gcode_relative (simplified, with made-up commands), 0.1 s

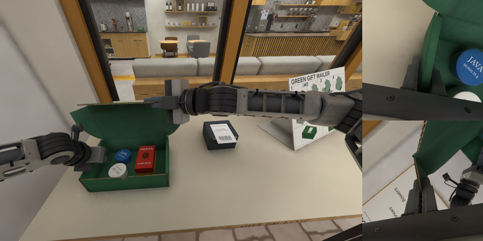R 489 -47 254, 65 72 -23, -44 11 -89, 2. L 520 160 26, 48 -12 -87, -24 -97 0, 13. Base. Head -18 37. Camera 122 -27 451, 76 -25 -60, -31 -95 0

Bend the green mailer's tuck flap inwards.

T1 G91 G1 X-1.9 Y0.4 Z-2.5 A-0.8 B-3.5 C0.0 S0.4
